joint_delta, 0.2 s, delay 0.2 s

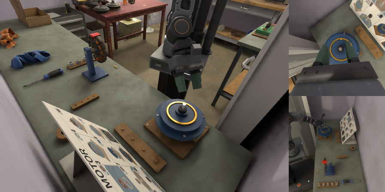R joints -14 11 123 77 22 80, 507 182 219, 50 51 -70, 71 -70 0, 46. Torso joints 493. Base. Camera 943 213 547, -67 -29 -68, -44 89 5

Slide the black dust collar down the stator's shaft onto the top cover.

R502463509437508566548 B500500500
